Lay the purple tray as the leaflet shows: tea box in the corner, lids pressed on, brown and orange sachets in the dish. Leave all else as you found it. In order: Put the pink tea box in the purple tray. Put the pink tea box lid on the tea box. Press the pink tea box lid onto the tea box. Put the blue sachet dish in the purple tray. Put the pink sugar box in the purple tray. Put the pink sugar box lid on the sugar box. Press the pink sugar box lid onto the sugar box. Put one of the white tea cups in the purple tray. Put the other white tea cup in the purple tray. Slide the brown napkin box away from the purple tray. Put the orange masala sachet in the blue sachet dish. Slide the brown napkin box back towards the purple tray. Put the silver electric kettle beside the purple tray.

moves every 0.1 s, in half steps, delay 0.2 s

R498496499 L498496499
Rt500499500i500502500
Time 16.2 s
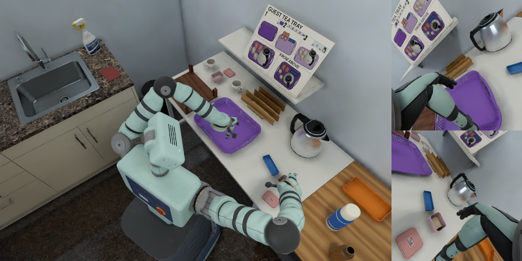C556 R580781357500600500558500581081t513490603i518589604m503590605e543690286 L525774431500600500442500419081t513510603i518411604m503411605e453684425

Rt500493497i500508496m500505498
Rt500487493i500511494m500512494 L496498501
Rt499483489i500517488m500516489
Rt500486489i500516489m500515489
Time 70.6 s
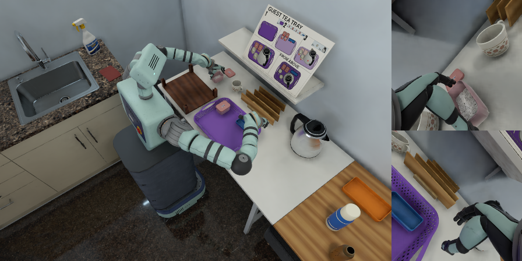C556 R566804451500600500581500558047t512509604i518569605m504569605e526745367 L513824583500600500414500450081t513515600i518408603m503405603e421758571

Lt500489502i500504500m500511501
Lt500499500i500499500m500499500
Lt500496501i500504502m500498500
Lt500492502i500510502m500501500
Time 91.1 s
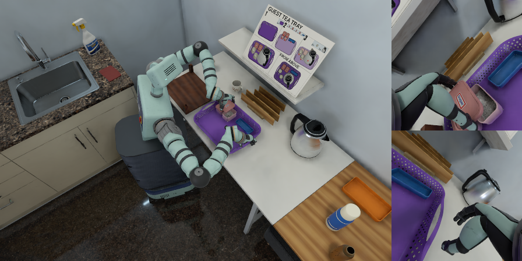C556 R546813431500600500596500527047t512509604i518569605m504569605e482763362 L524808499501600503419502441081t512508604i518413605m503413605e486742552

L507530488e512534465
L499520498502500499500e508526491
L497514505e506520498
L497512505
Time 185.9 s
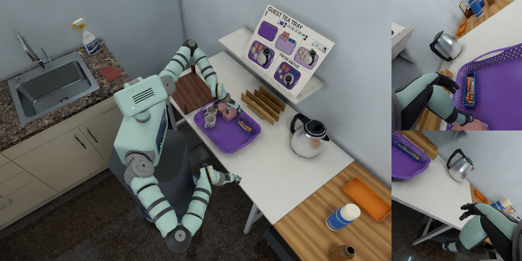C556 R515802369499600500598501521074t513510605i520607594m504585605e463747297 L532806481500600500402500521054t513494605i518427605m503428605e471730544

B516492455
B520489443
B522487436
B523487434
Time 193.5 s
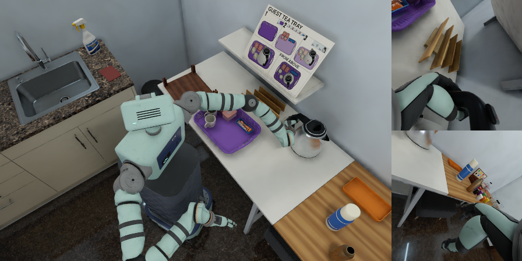C556 R504801321499600500598501482074t513510605i520607594m504585605e428747273 L622803468583491556539438432030t513484605i518441605m504442605e546753457

Li500505500m500506500
Li500505500m500506500
Li500505500m500506500
Li500505500m500506500
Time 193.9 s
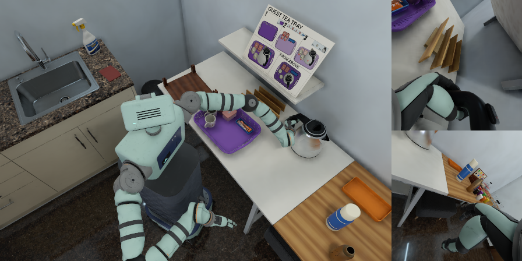C556 R504801321499600500598501482074t513510605i520607594m504585605e428747273 L622803468583491556539438432024t512484605i518448605m504448606e546753457

Li500506500m500506500
Li500506500
Lt500494499i500502499m500501499
Lt501485497i499506496m500503497
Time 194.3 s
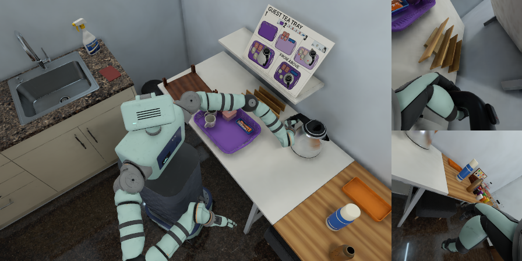C556 R504801321499600500598501482074t513510605i520607594m504585605e428747273 L622803468583491556539438432018t512485605i518453606m504455606e546753457

Lt502476494i499512493m500505496
Lt503473491i499514491m500507496
L496494501i499509494m501507496
L496488501t505480492i499508496m501509496
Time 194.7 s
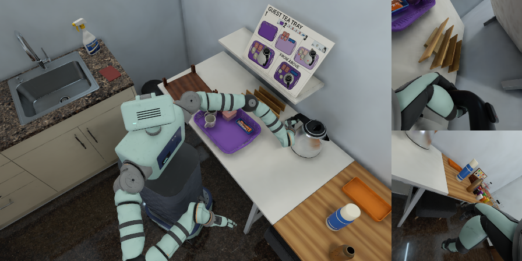C556 R504801320499600500598501482074t513510605i520607594m504585605e428747273 L622803468583491556539438432002t512475603i517463602m504459603e546753457

L495484504t506482493
L495476504t506482493i499510496m500508497
L498472499498500499500t507482493i499511495m500509496
L496472495493500498500t509481493m501510495
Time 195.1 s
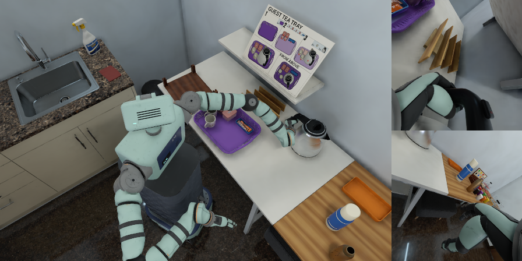C556 R504801321499600500598501482074t513510605i520607594m504585605e428747273 L622802468583492556540439432000t509469601i517465601m504462602e546751458

L495472491489500497500t511481493m501511494
L497472484486500496500e503478497
L501472477486500496500t514480493m501509496
L500468471488498495500
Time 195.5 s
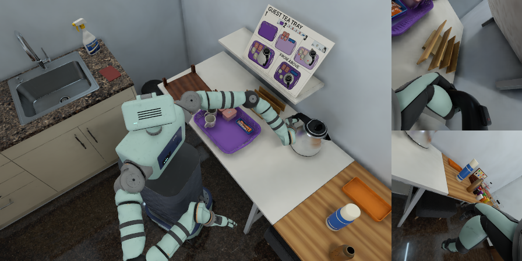C556 R504801321499600500598501482074t513510605i520607594m504585605e428747273 L622798467583493556540438433000t505469601i517467602m504461604e546748460

L498464467488498495500t516480493m501511495
L500458466t517480492i499507496m502511494
L501460475
L497468484
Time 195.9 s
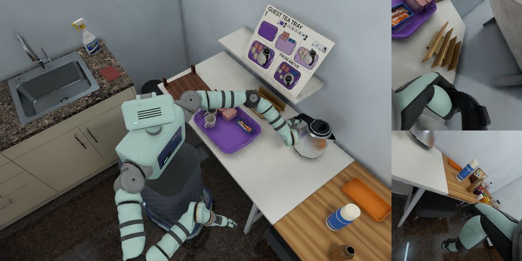C556 R504801321499600500598501482074t513510605i520607594m504585605e428747273 L623793461582495556540435436000t504469601i517468601m502460605e547745457

L497478490t518480492m501511494
hold
Lt519480492m501513493
hold
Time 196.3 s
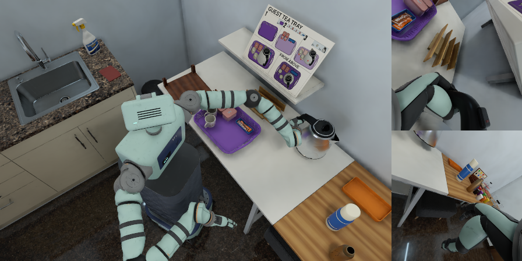C556 R504801321499600500598501482074t513510605i520607594m504585605e428747273 L624788457582495556540434436000t505468600i517468601m504460604e547743455

L494490500490500495500
Lt520480492m501515491
Lm501513493
L493490498492502494500
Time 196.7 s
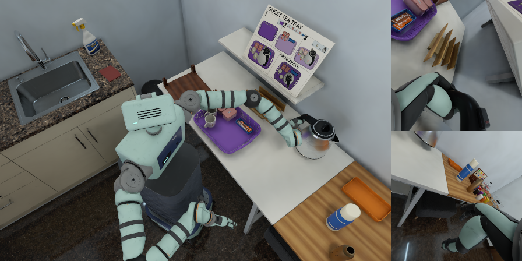C556 R504801321499600500598501482074t513510605i520607594m504585605e428747273 L624788457582495556540434436000t505468601i517467601m504460604e547742455

L491490497492506494500
L486488494493512496500
L481486493493518496500
L474486491493524496500
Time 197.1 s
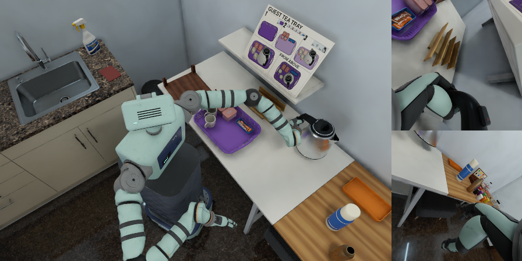C556 R504801321499600500598501482074t513510605i520607594m504585605e428747273 L623788457583495555538433436000t506469601i517467601m504460604e547742457

L469484488493530496500
L465482488493534496500
L465484488493536496500
L467484487491538497500
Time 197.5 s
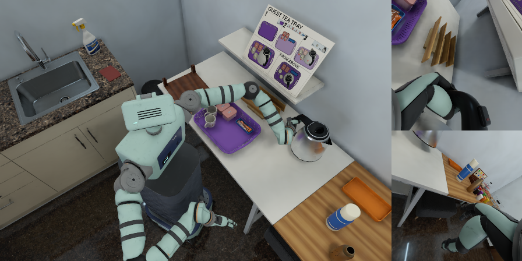C556 R504801321499600500598501482074t513510605i520607594m504585605e428747273 L619787454592495539526433430000t506469601i517467601m504460604e546737466

L466484485491538497500
L466484485493536496500m501513492
L469484486493536498500m502514491
L469484488492538500500
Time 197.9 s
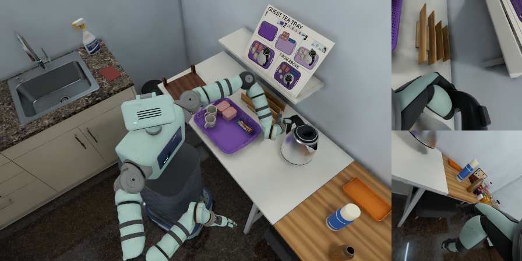C556 R504801321499600500598501482074t513510605i520607594m504585605e428747273 L613785451599494511504433426000t506469601i517467601m504460604e542731478

L469484486492538500500
L467484487492536500500m502515490
L467484487492536500500
L469484486494538500500t519479491m501512493
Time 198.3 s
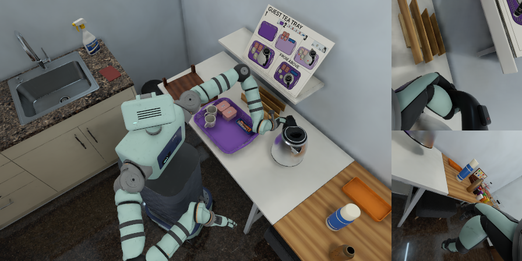C556 R504801321499600500598501482074t513510605i520607594m504585605e428747273 L607783447598493484483433428000t507469601i517467601m504461603e536728487

L471484488494538500500
L471486488492538502500m501514491
L471486488493538504500m501515490
L471486488495538504500
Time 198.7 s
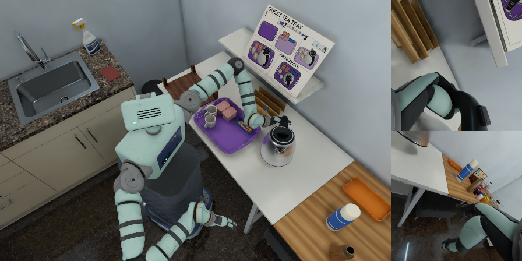C556 R504801321499600500598501482074t513510605i520607594m504585605e428747273 L600781443590492457463434435000t507469601i517467601m504461603e529725496

L471486486495538504500
L471486486495538504500
L473488487495538504500
L476488489495538506500
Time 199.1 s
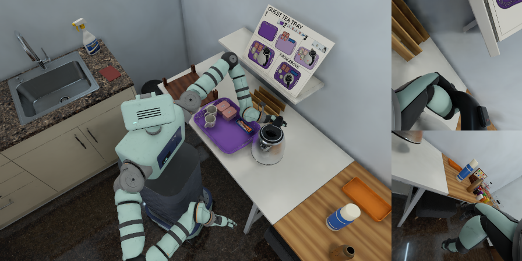C556 R504801321499600500598501482074t513510605i520607594m504585605e428747273 L594779440574491434446434448000t507469601i517467601m504461603e522721503

L476488489495538506500
L475488487495536506500
L477488486497536505500
L478490488498538507500
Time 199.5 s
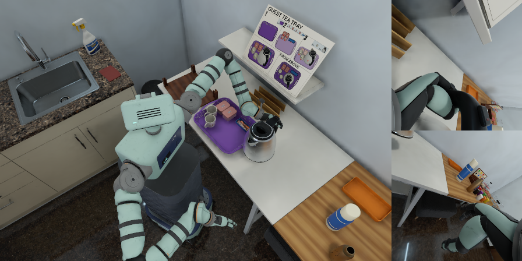C556 R504801321499600500598501482074t513510605i520607594m504585605e428747273 L588778436552490415432435466000t507469601i517467601m504461603e516719507

L478490488498538507500
L475490487500536506500
L472490483500536506500
L471490480500536506500t518478490m501513492
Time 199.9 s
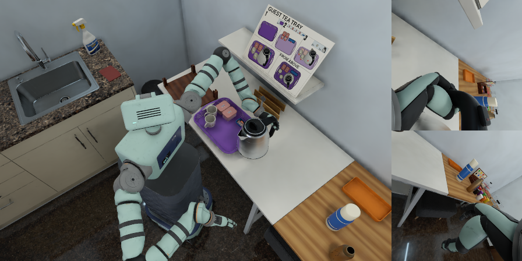C556 R504801321499600500598501482074t513510605i520607594m504585605e428747273 L582777433526490404425435486000t507469601i517467602m504461603e513718508

L470490476500538508500
L468492476502538508500
L468494478502538508500
L469494480502538508500
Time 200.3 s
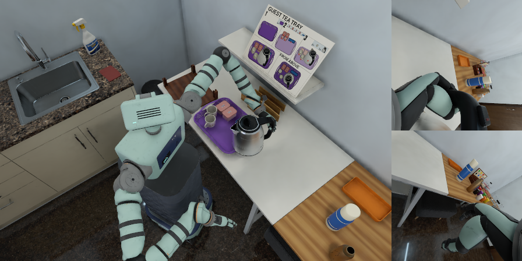C556 R504801321499600500598501482074t513510605i520607594m504585605e428747273 L576776429499490400423436507000t507469601i517467602m504461603e514718508

L470494478504538507500
L470494478504536507500
L471496480504536507500
L471496480504538507500e529504477
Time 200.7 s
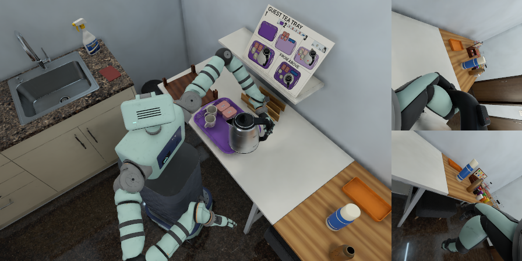C556 R504801321499600500598501482074t513510605i520607594m504585605e428747273 L569775425471492405428437528000t507469601i517467602m504461603e517720507

L470494478504538507500
L470492476506538505500
L470494478506536505500
L468494476506536507500
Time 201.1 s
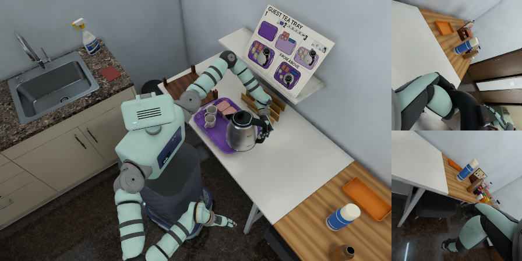C556 R504801321499600500598501482074t513510605i520607594m504585605e428747273 L562776421445492417438437546000t507469601i517467602m504461603e522721503

L467494474508538506500m501512493
L467494474507538504500
L467494474507536502500t518479491m501514492
L468492476509536502500
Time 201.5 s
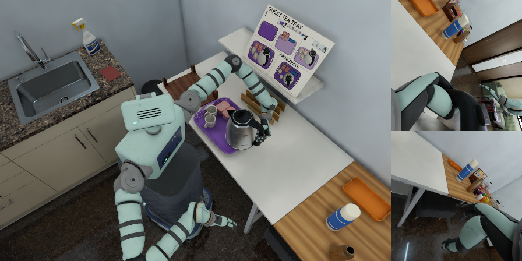C556 R504801321499600500598501482074t513510605i520607594m504585605e428747273 L555776417424493435453436561000t507469601i517467602m504461603e528723497

L473492479509538502500
L473494479509538502500
L470494478509536502500
L470492478509536502500
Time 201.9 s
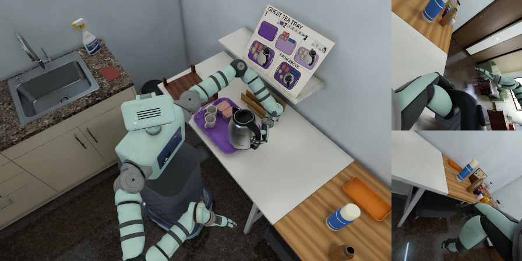C556 R504801321499600500598501482074t513510605i520607594m504585605e428747273 L548776413409495459471436572000t507468601i517467602m504461603e534725490

L470492478510536499500
L470494478510536499500
L468494478510538499500
L468492478510536497500
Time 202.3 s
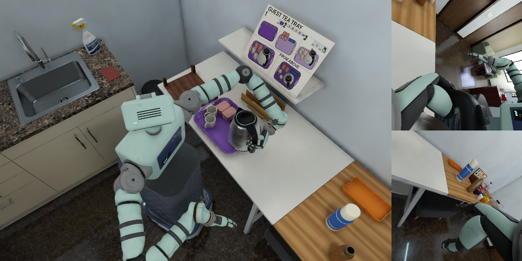C556 R504801321499600500598501482074t513510605i520607594m504585605e428747273 L542776409401496485492436576000t507469601i517467602m504461603e540727481

L466492477510536497500
L466494477510536497500
L466494477510536497500
L472494483507528496500
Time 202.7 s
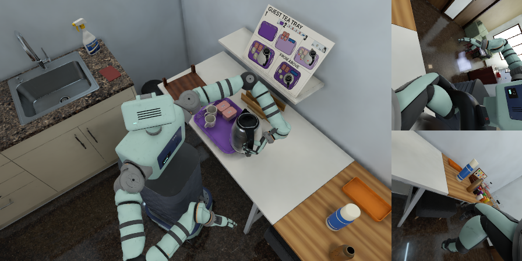C556 R504801321499600500598501482074t513510605i520607594m504585605e428747273 L536776405401496514513435575000t507469601i517467602m504461603e544728470

L485492492507514496500
L494492500511504497500
L496494501515500495500
hold
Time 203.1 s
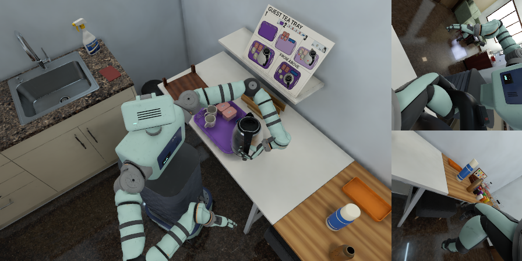C556 R504801320499600500598501482074t513510605i520607594m504585605e428747273 L531776402406497533527434571000t507469601i517467602m504461603e546729462

L496494499511498495500
L496494499511498495500
hold
L498494501509502495500
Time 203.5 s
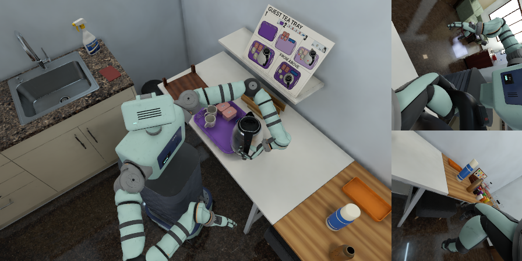C556 R504801321499600500598501482074t513510605i520607594m504585605e428747273 L531776402406495533527432568000t508469601i517467602m504461603e546729461

hold
hold
L481492491509514495500
L470492482509528495500
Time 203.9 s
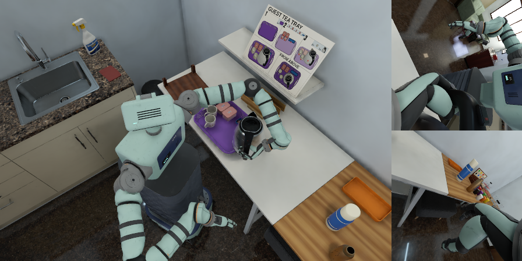C556 R504801321499600500598501482074t513510605i520607594m504585605e428747273 L531776402406495533527431567000t508469601i517467602m504461603e546729461

L469494480509530495500
L474494485509526495500
L483494491507518494500
L486494496507510494500
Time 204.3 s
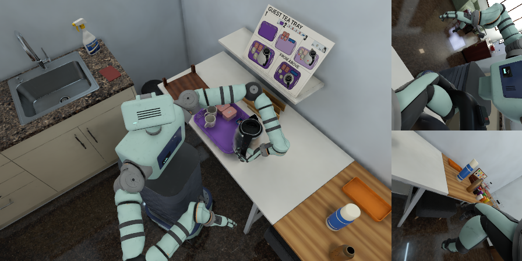C556 R504801321499600500598501482074t513510605i520607594m504585605e428747273 L527776400412495547537430561000t508469601i517467602m504461603e547729454

L491492498507504494500
hold
L496494501
hold
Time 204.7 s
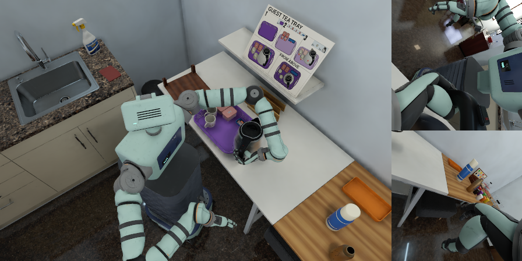C556 R504801321499600500598501482074t513510605i520607594m504585605e428747273 L525776399417495555543430557000t508469601i517467602m504461603e548729449

hold
hold
B497502502
B486508507
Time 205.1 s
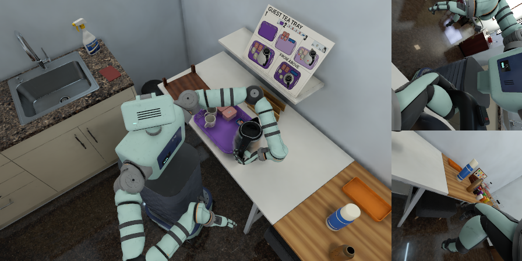C556 R504801321499600500598501482074t513510605i520607594m504585605e428747273 L525776399417495555543430557000t508469601i517467602m504461603e548729449

B473515514
B461521519
L489490518503500491500 B455525522
B455525523
